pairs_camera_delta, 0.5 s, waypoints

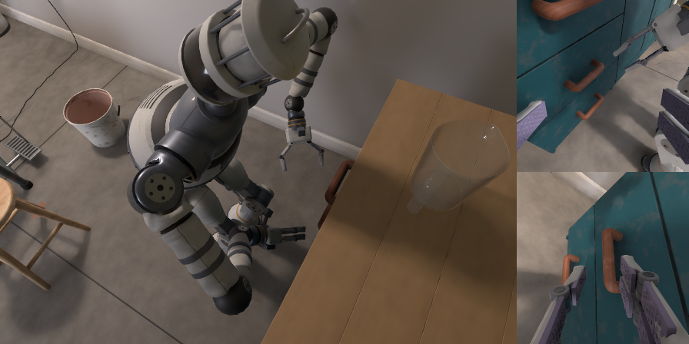R 129 208 1148, 81 4 59, 59 1 -81, 41. L 159 -12 1170, 14 99 4, -99 14 -1, 120. Camera 1220, -6 -51 -86

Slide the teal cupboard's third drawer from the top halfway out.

R: position x=+102 y=+19 z=+60 rotation rx=-4.9 ry=-0.6 rz=+1.8 | L: position x=+0 y=+0 z=+0
